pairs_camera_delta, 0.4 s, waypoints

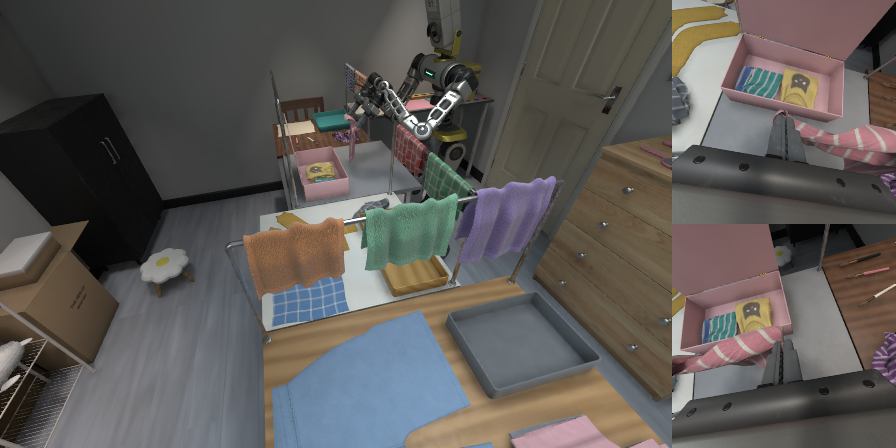R 81 -614 1558, -61 69 40, -20 -62 76, 2. L 113 -498 1418, -59 71 38, -24 -61 76, 1. Base. Camera 1583, -6 -77 -64

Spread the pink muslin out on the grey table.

R: position x=-8 y=-4 z=-7 rotation rx=+0.0 ry=-0.1 rz=+0.2 grip=-2 | L: position x=-4 y=-5 z=-8 rotation rx=-0.4 ry=+0.5 rz=+2.6 grip=-1 | base forward=+0 left=+0 turn_left=+0.0
